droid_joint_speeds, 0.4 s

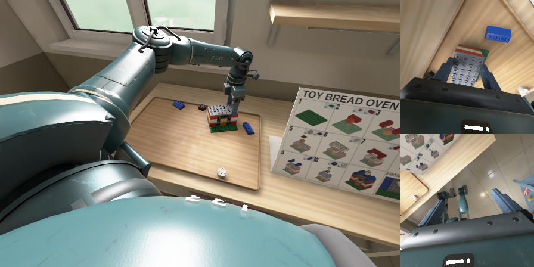R joints -21 137 35 106 -47 83 -143, 393 -265 330, 0 0 -100, 0 -100 0, 110. L joints 96 35 -113 63 -76 75 -17, 583 281 90, 0 -1 -100, -67 -74 0, 63. Torso joints 370. Base. Head 40 48. Camera 86 50 497, 52 43 -74, 64 -77 0

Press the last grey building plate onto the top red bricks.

[0.03, -0.02, -0.01, 0.03, -0.01, 0.00, 0.01, 0.00, 0.10, 0.03, 0.02, 0.08, 0.00, 0.08, 0.04, 0.33, 0.000, 0.000, 0.000, 0.000, 0.00, 0.00]
